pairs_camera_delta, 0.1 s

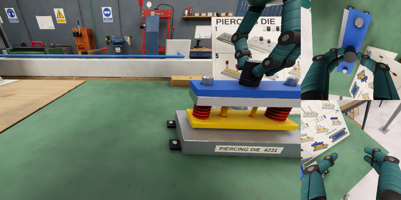R 456 -66 89, 45 38 81, 78 27 -56, 65, tips 0 -42 145, 12 40 147, -12 40 147. L 183 -64 221, 0 90 44, -17 -43 89, 25, tips 0 22 146, 12 -21 147, -12 -21 147. Base. Head 46 26. Camera 1052, 0 -90 -44

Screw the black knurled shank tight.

R: position x=+0 y=+0 z=+0 grip=+1 thumb thumb_x=+0 thumb_y=+0 thumb_z=+0 index index_x=+0 index_y=+0 index_z=+0 middle middle_x=+0 middle_y=+1 middle_z=+0 | L: position x=+0 y=+0 z=+0 rotation rx=+0.0 ry=+14.1 rz=+6.8 grip=-17 thumb thumb_x=+0 thumb_y=-13 thumb_z=-5 index index_x=+0 index_y=+11 index_z=-4 middle middle_x=+0 middle_y=+11 middle_z=-4 | base forward=+0 left=+0 turn_left=+0.0 | head pan=-0.1 tilt=+0.0
